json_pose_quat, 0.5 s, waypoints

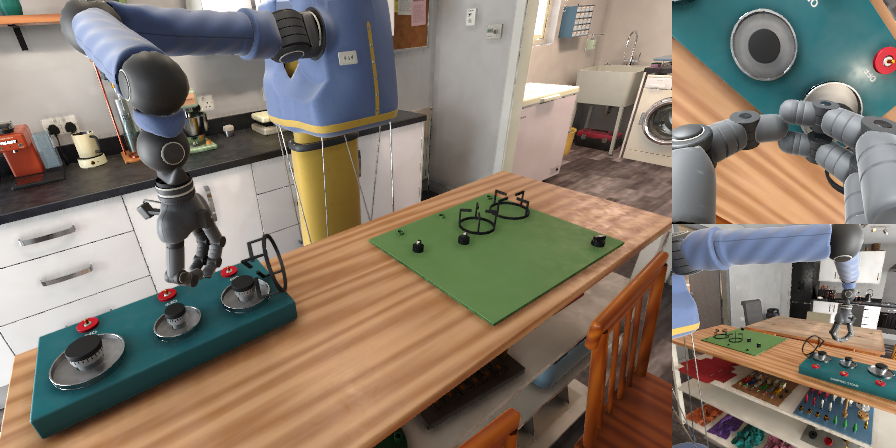R 624 -758 174, -9 1 -100, -65 75 6, 0, tips 0 -8 158, 15 6 160, -15 6 160. Base. Camera 1282 -838 584, -76 46 -47, 55 83 -7
{"arm": {"position": [0.624, -0.758, 0.174], "rotation": [0.041, 0.350, -0.936, -0.019], "gripper": 0.000, "thumb": [0.000, -0.008, 0.158], "index": [0.015, 0.006, 0.160], "middle": [-0.015, 0.006, 0.160]}, "base": [0.000, 0.000, 0.000]}

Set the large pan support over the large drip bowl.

{"arm": {"position": [0.540, -0.663, 0.175], "rotation": [-0.179, 0.428, -0.875, 0.137], "gripper": 0.028, "thumb": [0.000, -0.027, 0.159], "index": [0.015, 0.025, 0.160], "middle": [-0.015, 0.025, 0.160]}}
